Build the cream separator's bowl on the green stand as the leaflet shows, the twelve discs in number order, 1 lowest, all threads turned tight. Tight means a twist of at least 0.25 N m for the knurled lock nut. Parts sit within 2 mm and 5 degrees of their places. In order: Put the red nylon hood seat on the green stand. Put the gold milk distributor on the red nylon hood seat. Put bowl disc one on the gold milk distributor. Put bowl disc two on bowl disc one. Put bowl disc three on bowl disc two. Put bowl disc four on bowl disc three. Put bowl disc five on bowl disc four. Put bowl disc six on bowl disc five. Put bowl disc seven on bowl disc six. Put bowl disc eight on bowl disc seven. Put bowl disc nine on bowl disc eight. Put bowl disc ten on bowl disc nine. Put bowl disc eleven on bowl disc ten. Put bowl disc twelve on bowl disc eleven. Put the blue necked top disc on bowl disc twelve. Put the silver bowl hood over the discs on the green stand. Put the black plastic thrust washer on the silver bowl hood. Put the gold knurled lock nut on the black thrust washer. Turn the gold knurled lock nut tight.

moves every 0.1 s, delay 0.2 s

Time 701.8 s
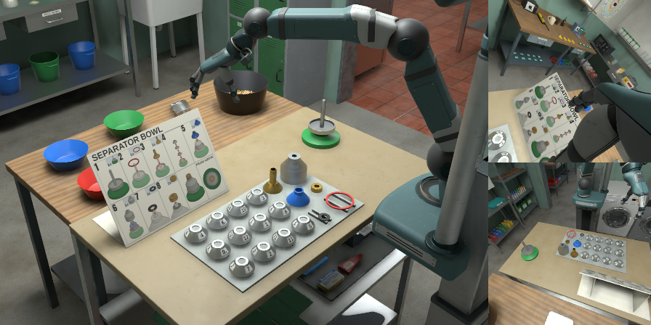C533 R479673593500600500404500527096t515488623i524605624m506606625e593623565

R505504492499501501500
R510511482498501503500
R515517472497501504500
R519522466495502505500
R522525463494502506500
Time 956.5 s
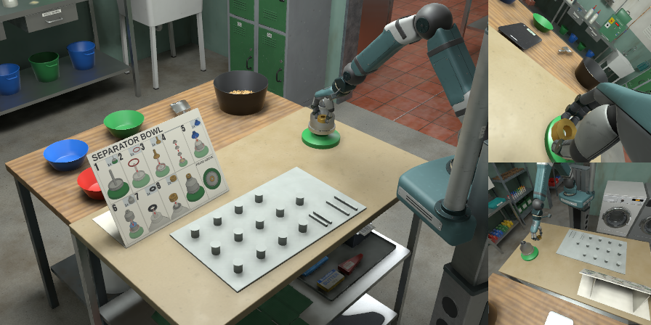C533 R570744701500600500443500582030t515524624i524568625m506571625e627634624

R508480550501506500500
R507487547501505500500
R505501534501504500500
R503512519
R502511507
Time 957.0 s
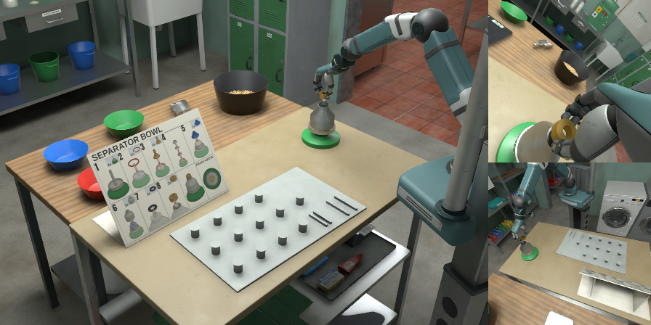C533 R573736725500600499451501587030t515524624i524568625m506571625e628641634

hold
hold
hold
R500503499
R500507499
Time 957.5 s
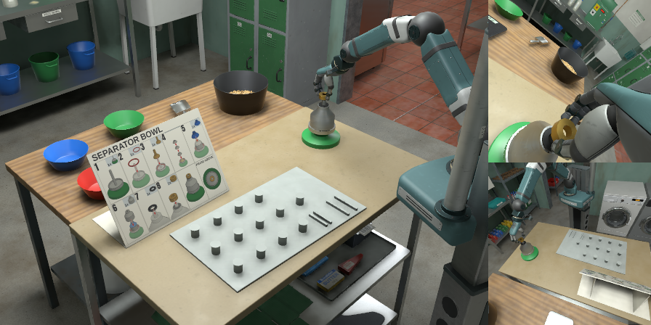C533 R574739727500600500452500588030t515524624i524568625m506571625e628643636

R500508499
R500506500
R500505500
R500505499
R500504499
